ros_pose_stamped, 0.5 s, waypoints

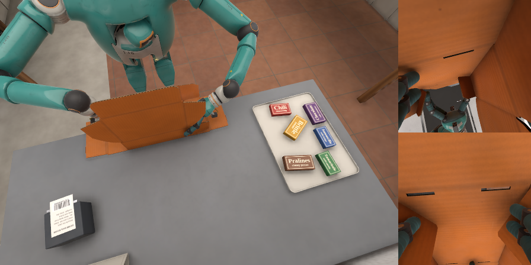R 443 -113 36, 2 40 -92, -100 4 0, 110, tips 0 -65 145, 12 64 147, -12 61 147. L 499 113 46, 16 -87 -46, 95 0 32, 112, tips 0 65 145, 12 -64 147, -12 -64 147. Base. Camera 862 90 753, -39 9 -92, 26 96 -1
right_pose: {position: {x: 0.4435, y: -0.1128, z: 0.0357}, orientation: {x: -0.677, y: 0.708, z: 0.140, w: 0.146}}
right_gripper: {position: 0.1103}
right_thumb: {thumb_x: 0.0000, thumb_y: -0.0648, thumb_z: 0.1455}
right_index: {index_x: 0.0115, index_y: 0.0638, index_z: 0.1468}
right_middle: {middle_x: -0.0115, middle_y: 0.0612, middle_z: 0.1468}
left_pose: {position: {x: 0.4988, y: 0.1133, z: 0.0456}, orientation: {x: 0.660, y: 0.545, z: -0.253, w: 0.451}}
left_gripper: {position: 0.1119}
left_thumb: {thumb_x: 0.0000, thumb_y: 0.0653, thumb_z: 0.1455}
left_index: {index_x: 0.0115, index_y: -0.0639, index_z: 0.1470}
left_middle: {middle_x: -0.0115, middle_y: -0.0636, middle_z: 0.1465}
base: {forward: 0.0000, left: 0.0000, turn_left: 0.000}

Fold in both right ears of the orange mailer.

right_pose: {position: {x: 0.4443, y: -0.0750, z: 0.0352}, orientation: {x: -0.690, y: 0.700, z: 0.130, w: 0.134}}
right_gripper: {position: 0.1125}
right_thumb: {thumb_x: 0.0000, thumb_y: -0.0651, thumb_z: 0.1461}
right_index: {index_x: 0.0115, index_y: 0.0641, index_z: 0.1468}
right_middle: {middle_x: -0.0115, middle_y: 0.0646, middle_z: 0.1468}
left_pose: {position: {x: 0.4964, y: 0.1140, z: 0.0358}, orientation: {x: 0.659, y: 0.546, z: -0.253, w: 0.451}}
left_gripper: {position: 0.1104}
left_thumb: {thumb_x: 0.0000, thumb_y: 0.0629, thumb_z: 0.1462}
left_index: {index_x: 0.0115, index_y: -0.0656, index_z: 0.1466}
left_middle: {middle_x: -0.0115, middle_y: -0.0640, middle_z: 0.1464}
base: {forward: 0.0001, left: -0.0002, turn_left: 0.000}
